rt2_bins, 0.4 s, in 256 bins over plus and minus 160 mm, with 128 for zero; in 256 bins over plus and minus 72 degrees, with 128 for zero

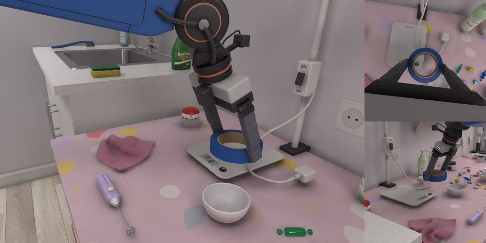R 555 -683 108, 27 -29 -92, -73 -69 0, 111. Camera 28 -692 365, 90 22 -38, 25 -97 2

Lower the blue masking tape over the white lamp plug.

0 145 64 123 128 127 132 54
